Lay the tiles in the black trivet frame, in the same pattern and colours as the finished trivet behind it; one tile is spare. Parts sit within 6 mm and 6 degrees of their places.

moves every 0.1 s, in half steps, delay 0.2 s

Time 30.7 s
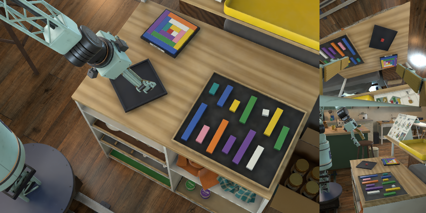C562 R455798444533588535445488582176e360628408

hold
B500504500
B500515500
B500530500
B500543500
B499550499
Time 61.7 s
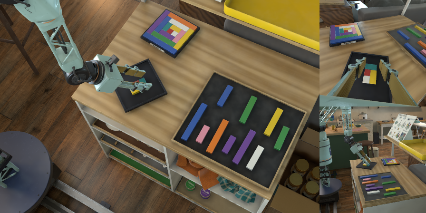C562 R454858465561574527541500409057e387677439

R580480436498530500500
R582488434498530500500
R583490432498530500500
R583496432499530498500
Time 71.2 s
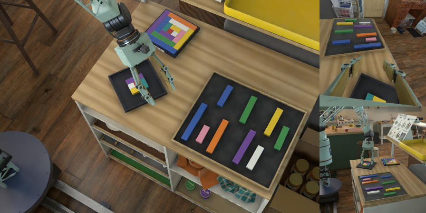C562 R476851442544575451427499432086e386684463

R580510427500478498500
R578512427500478498500
R578520429502478499500
R575526432503478497500
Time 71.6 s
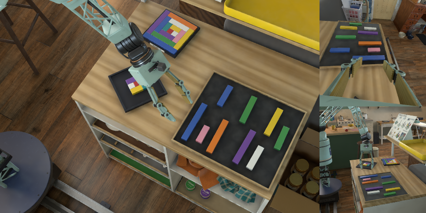C562 R493853426550576458437499422086e393688447

R567530440501480496500
R545534460501486496500
R526534478501490496500
R512528493
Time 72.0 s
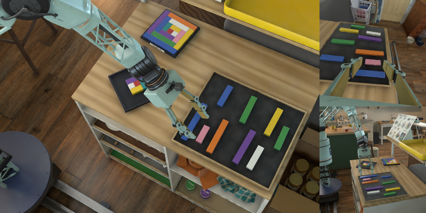C562 R507858413555576466448499415086e398693436

R507524498
R504512501
R502504500
hold
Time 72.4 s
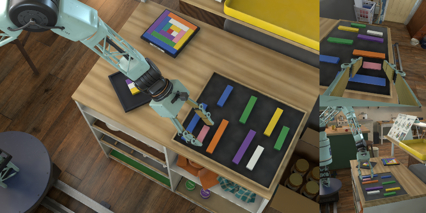C562 R511864410557576468452500412086e402699432

hold
hold
R500500500500500500482
hold
hold
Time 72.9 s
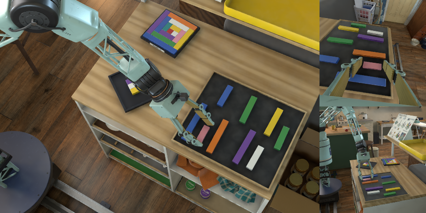C562 R511865410558575468452500412086e402699432

hold
hold
hold
R500498502
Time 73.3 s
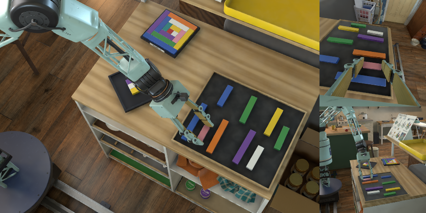C562 R511864410558575468452500412073e402699432

R498480501500500500494
R492462506500498500500
R468450521500490502500
R441452537500480502500
R427462546500476500500
